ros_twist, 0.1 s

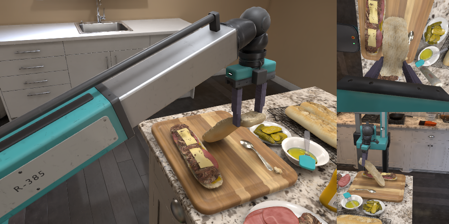R 813 135 1142, 9 -12 -99, 100 -2 9, 65. Camera 346 -310 1523, 36 77 -53, 92 -40 4

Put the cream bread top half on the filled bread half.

twist: {linear: {x: -0.057, y: -0.052, z: 0.203}, angular: {x: -0.58, y: -0.19, z: -0.16}}
gripper: {position: 0.064}
